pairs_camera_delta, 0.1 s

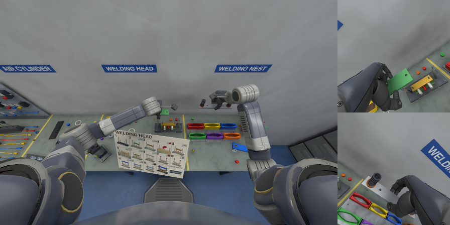R 272 -41 659, 0 58 82, 1 -82 58, 25, tips 15 27 124, 23 66 125, 6 66 125, -10 43 56, -22 42 51. L -59 3 712, 0 58 81, 0 81 -58, 22, tips 17 -21 107, 17 -72 107, 6 -45 64, -10 -42 58, -22 -41 52. Base. Head 0 54. Camera 821, 0 -58 -81

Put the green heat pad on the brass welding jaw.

R: position x=+0 y=-1 z=-1 rotation rx=+0.0 ry=+0.0 rz=-0.1 grip=-14 thumb thumb_x=+1 thumb_y=+21 thumb_z=-7 index index_x=-1 index_y=-10 index_z=-3 middle middle_x=-1 middle_y=-11 middle_z=-4 ring ring_x=+0 ring_y=+0 ring_z=+0 little little_x=+0 little_y=+0 little_z=+0 | L: position x=+0 y=+0 z=+0 rotation rx=+0.0 ry=+0.0 rz=+0.0 grip=-15 thumb thumb_x=-1 thumb_y=-3 thumb_z=-1 index index_x=+1 index_y=+4 index_z=-1 middle middle_x=+0 middle_y=+0 middle_z=+0 ring ring_x=+0 ring_y=+0 ring_z=+0 little little_x=+1 little_y=+1 little_z=+1 | base forward=+0 left=+0 turn_left=+0.0
